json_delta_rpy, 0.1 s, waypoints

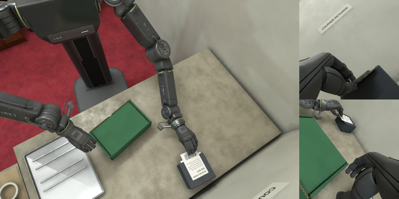R 562 -65 143, 0 0 -100, 78 62 0, 40, tips 13 14 105, 18 66 106, 3 66 105, -10 67 103, -23 67 92. L 742 324 80, 88 8 -47, -47 -4 -88, 0, tips 12 -33 105, 18 -44 105, 3 -45 106, -11 -43 103, -24 -42 92. Base. Camera 797 96 950, -37 16 -92, 34 94 3

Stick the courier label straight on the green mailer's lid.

{"right": {"position": {"x": 0.0, "y": 0.3, "z": 0.0}, "thumb": {"thumb_x": 0.1, "thumb_y": -1.0, "thumb_z": 0.0}, "index": {"index_x": 0.0, "index_y": -0.1, "index_z": 0.3}, "middle": {"middle_x": 0.0, "middle_y": -0.4, "middle_z": 0.2}, "ring": {"ring_x": 0.0, "ring_y": 0.1, "ring_z": -0.1}, "little": {"little_x": 0.0, "little_y": 0.1, "little_z": -0.4}}, "left": {"position": {"x": 0.2, "y": 0.1, "z": -1.0}, "rotation": {"roll": -0.1, "pitch": 0.1, "yaw": 0.0}, "thumb": {"thumb_x": 1.9, "thumb_y": -18.1, "thumb_z": -8.4}, "index": {"index_x": -0.8, "index_y": 7.5, "index_z": -3.2}, "middle": {"middle_x": 0.9, "middle_y": 6.6, "middle_z": -3.8}, "ring": {"ring_x": 1.0, "ring_y": 5.0, "ring_z": -2.0}, "little": {"little_x": 0.3, "little_y": 0.8, "little_z": -0.1}}, "base": {"forward": 0.0, "left": -0.1, "turn_left": 0.0}}
